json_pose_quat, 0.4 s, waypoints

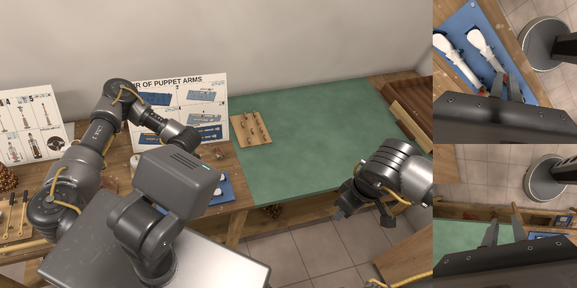R 419 -330 313, 0 0 -100, -84 54 0, 28. L 405 118 55, -1 -14 -99, -99 11 -1, 11. Base. Camera -42 -122 1047, 56 21 -80, 41 -91 5
{"right": {"position": [0.419, -0.330, 0.313], "rotation": [0.002, -0.480, 0.877, 0.000], "gripper": 0.028}, "left": {"position": [0.405, 0.118, 0.055], "rotation": [0.051, 0.663, -0.745, 0.049], "gripper": 0.011}, "base": [0.000, 0.000, 0.000]}

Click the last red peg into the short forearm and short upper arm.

{"right": {"position": [0.420, -0.330, 0.312], "rotation": [0.001, -0.480, 0.877, 0.000]}, "left": {"position": [0.406, 0.118, 0.055], "rotation": [0.052, 0.664, -0.744, 0.048], "gripper": 0.000}}
